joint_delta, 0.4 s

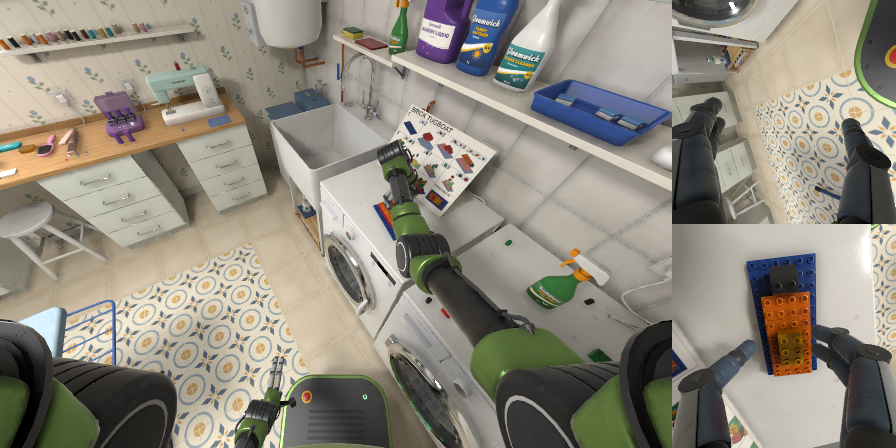R joints -4 49 53 -38 -96 -112, 728 -241 930, -11 0 -99, -30 95 4, 59, tips 0 -39 145, 12 37 147, -12 38 147. L joints -7 -34 74 -2 -33 8, 202 220 512, 72 0 -69, -69 0 -72, 126, tips 0 75 145, 12 -74 147, -12 -74 147. Torso joints 595. Base. Head 0 52. Camera 109 1 1595, 62 0 -78, 0 -100 0

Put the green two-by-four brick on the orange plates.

R587348794477385432518t500491500i500510500m500509500 L502501499500500498500 B500500500
